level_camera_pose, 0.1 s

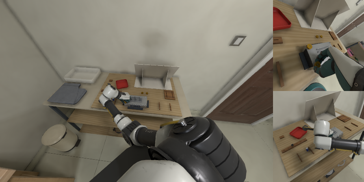R -96 641 493, 0 100 -1, 86 1 51, 15, tips 16 32 124, 23 62 125, 5 63 125, -10 40 63, -21 39 57. Base. Head -39 45. Camera 719, 0 72 70, 100 0 0
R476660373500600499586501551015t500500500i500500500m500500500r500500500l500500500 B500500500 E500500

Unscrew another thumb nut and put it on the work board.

R476660373500600500554500584000t500520493i499490496m501490495r500500498l501501498
